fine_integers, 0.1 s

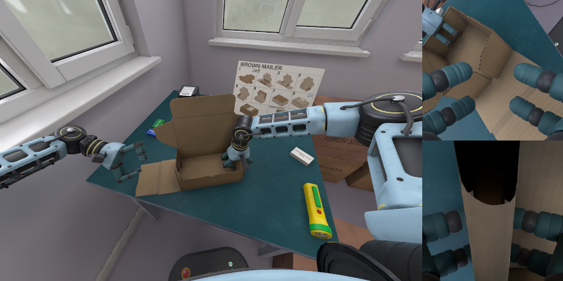R 449 -169 3, 1 0 -100, -2 100 0, 5, tips 19 -11 106, 19 10 105, -19 10 105, -19 -11 105. L 419 169 121, -27 -84 -47, -61 52 -59, 33, tips 19 25 109, 19 -24 110, -19 -24 109, -19 24 109. Base. Head -9 47. Camera 127 -11 533, 67 -11 -73, -16 -99 0
44883,-16948,307,-285,31302,72,461,1856,-1118,10635,1857,964,10525,-1857,971,10523,-1857,-1089,10509,41876,16931,12059,6030,-22163,11613,3256,1854,2451,10938,1857,-2425,10952,-1857,-2408,10930,-1857,2410,10938,0,0,0,-1573,8245

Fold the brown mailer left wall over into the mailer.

44897,-16959,-964,-320,31392,1,0,1856,-874,10562,1857,590,10422,-1857,701,10462,-1857,-598,10391,43000,20952,8222,1362,-26799,9952,3277,1855,2532,10970,1857,-2427,10945,-1857,-2498,10974,-1857,2497,10984,3,3,3,-1579,8249
